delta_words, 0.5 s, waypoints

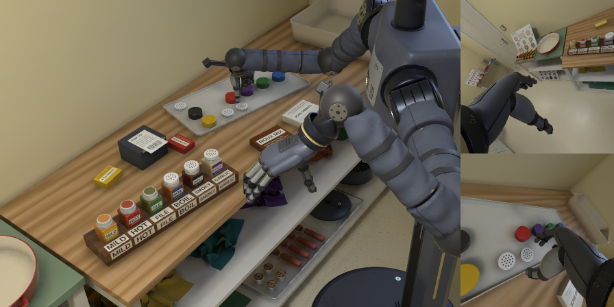R -42 1158 1854, 0 100 -1, 16 1 99, 61, tips 15 9 124, 24 85 125, 6 85 125, -10 40 66, -22 39 60. L 48 774 888, 0 100 0, 100 0 -2, 96, tips 15 12 123, 21 -106 124, 4 -106 125, -13 -107 122, -28 -104 102. Base. Camera 1238, -4 61 79, 100 6 0

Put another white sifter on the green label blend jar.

R right 7 down 32 away 16 cw 2t500500500i500501500m500500500r500501499l500500500 L near 1 B500500500
